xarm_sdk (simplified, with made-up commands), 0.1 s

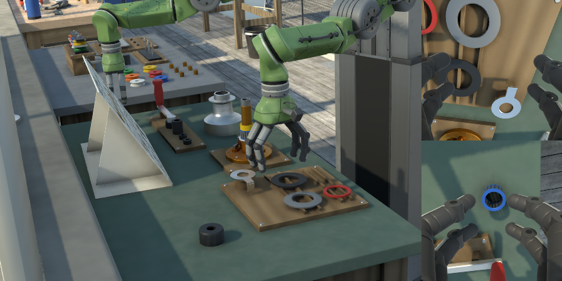R 519 -535 85, 0 1 -100, -47 -88 -1, 32, tips 19 -24 147, 18 24 146, -18 24 147, -18 -24 147. L 574 269 111, 0 0 -100, 98 -18 0, 87, tips 19 52 146, 18 -52 147, -18 -52 147, -18 51 147. Base. Camera 1532 1339 686, -55 -76 -34, -79 61 -7
right.set_servo_cartesian([519.0, -535.3, 84.9, -179.6, 0.4, -28.1])
right.set_gripper_position(218)
right.move_thumb(18.9, -24.3, 147.2)
right.move_index(18.4, 24.1, 146.3)
right.move_middle(-18.4, 23.5, 147.0)
right.move_ring(-18.4, -24.1, 147.0)
left.set_servo_cartesian([574.5, 269.4, 110.9, 180.0, -0.2, 79.5])
left.set_gripper_position(589)
left.move_thumb(18.9, 51.8, 146.3)
left.move_index(18.4, -51.7, 146.6)
left.move_middle(-18.4, -51.7, 146.6)
left.move_ring(-18.4, 51.2, 146.9)
base.move(0.0, 0.0, 0.0)

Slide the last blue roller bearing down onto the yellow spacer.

right.set_servo_cartesian([518.2, -536.9, 60.5, -180.0, -0.2, -28.0])
right.set_gripper_position(217)
right.move_index(18.4, 23.9, 147.1)
right.move_middle(-18.4, 23.4, 147.0)
right.move_ring(-18.4, -24.2, 146.9)
left.set_servo_cartesian([574.5, 269.6, 110.8, 180.0, -0.1, 79.5])
left.move_thumb(18.9, 51.9, 146.3)
left.move_index(18.4, -51.7, 146.4)
left.move_middle(-18.4, -51.7, 146.5)
left.move_ring(-18.4, 51.6, 146.9)
base.move(0.2, 0.1, 0.0)
